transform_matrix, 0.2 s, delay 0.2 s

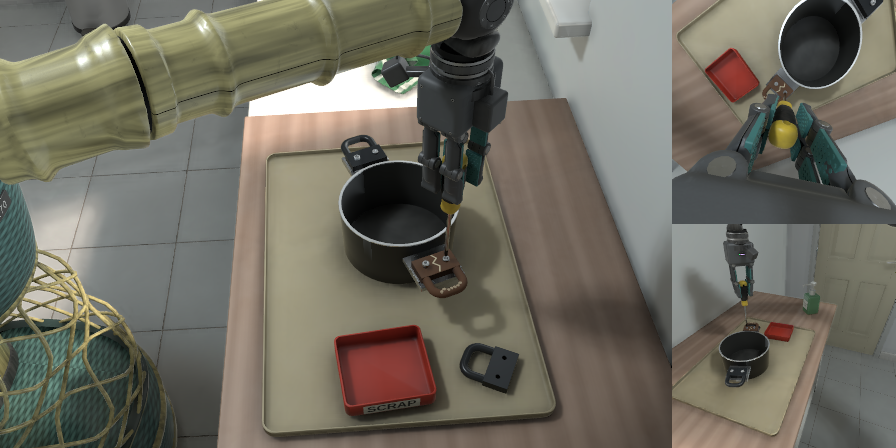R 859 -51 239, 1 0 -100, 55 84 0, 27. Camera 845 -688 836, -13 67 -73, 99 14 -5
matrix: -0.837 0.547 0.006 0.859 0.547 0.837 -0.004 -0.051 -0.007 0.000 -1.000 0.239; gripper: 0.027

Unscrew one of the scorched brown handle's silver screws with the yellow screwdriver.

matrix: -0.888 0.460 0.006 0.860 0.460 0.888 -0.003 -0.050 -0.006 0.000 -1.000 0.231; gripper: 0.017
